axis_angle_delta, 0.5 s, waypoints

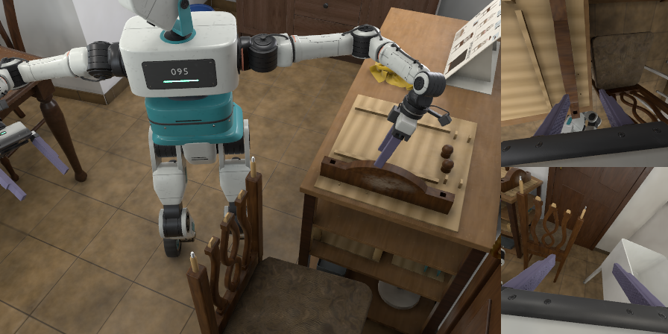R 436 -347 1035, 52 67 -53, 85 -45 27, 128. L 309 572 942, 1 -29 -96, 91 -38 13, 66. Base. Camera 1215 184 1880, -69 0 -73, 3 100 -3

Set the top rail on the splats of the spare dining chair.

right position: 0.0 0.0 0.0
left position: -1.1 3.6 0.7; rotation: 0.90 0.29 -0.32 11.9
base: 0.0 0.0 0.0
